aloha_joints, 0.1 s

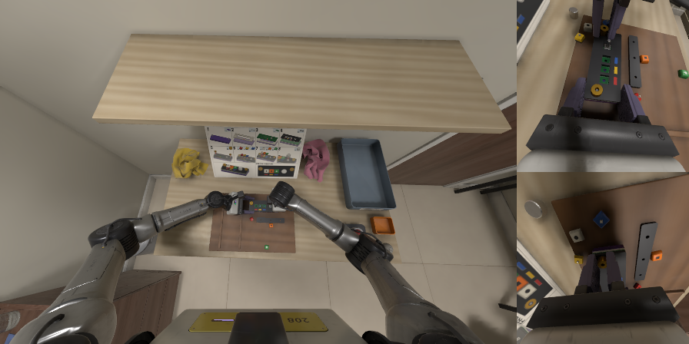R joints 18 21 -55 100 -153 93 145, 367 -83 50, 0 1 -100, -100 0 0, 15. L joints 30 34 -81 86 -64 28 -91, 360 37 31, -3 -87 -50, -100 3 0, 52. Torso joints 490. Base. Head 0 69. Camera 216 0 833, 36 0 -93, 0 -100 0
[0.522, 0.595, -1.409, 1.496, -1.120, 0.489, -1.596, 0.55, 0.316, 0.368, -0.966, 1.753, -2.671, 1.623, 2.530, 0.16, 0.490, 0.000, 0.000, 0.000, -0.001, 1.200]

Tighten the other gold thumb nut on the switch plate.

[0.522, 0.595, -1.408, 1.495, -1.117, 0.497, -1.601, 0.47, 0.317, 0.368, -0.968, 1.751, -2.671, 1.620, 2.524, 0.32, 0.489, 0.000, 0.000, 0.000, -0.003, 1.200]
